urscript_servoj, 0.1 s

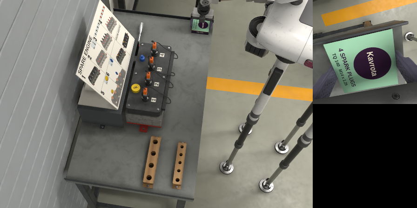R joints 91 85 -102 116 80 -81 96, 604 -233 20, 0 0 -100, -94 -34 0, 96. Torso joints 639. Base. Camera 133 1148 1681, 24 -42 -87, -88 -48 0
servoj([1.5852, 1.4843, -1.7765, 2.0211, 1.3993, -1.4213, 1.6820])
rq_move(32)
set_torso([0.639])
set_base([0.000, 0.000, 0.0000])

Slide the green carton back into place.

servoj([1.5837, 1.4839, -1.7760, 2.0391, 1.3962, -1.4252, 1.7015])
rq_move(38)
set_base([0.000, 0.000, 0.0001])
